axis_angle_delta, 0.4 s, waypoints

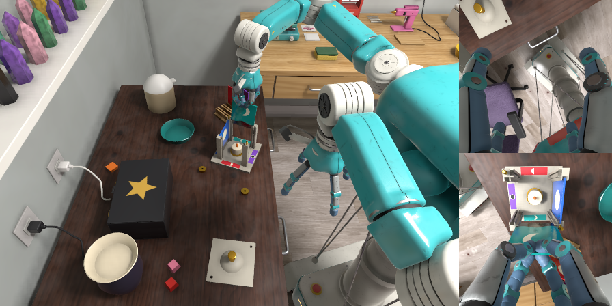R 383 -432 186, 4 -2 -100, 12 -99 2, 2, tips 0 -7 123, 8 0 122, 0 9 123, -9 0 123. L 349 -60 244, 0 0 -100, 0 -100 0, 126, tips 0 73 123, 73 0 123, 0 -73 123, -73 0 123. Camera 650 272 775, -20 -65 -73, -96 29 1

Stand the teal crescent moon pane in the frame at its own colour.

right position: 0.5 -0.3 -5.5; rotation: 0.62 0.79 -0.03 2.7; gripper: 0.0; thumb: 0.1 1.6 -1.0; index: -1.5 0.0 -0.9; middle: 0.4 -1.8 -1.1; ring: 2.0 0.0 -1.3
left position: 0.0 0.0 0.0
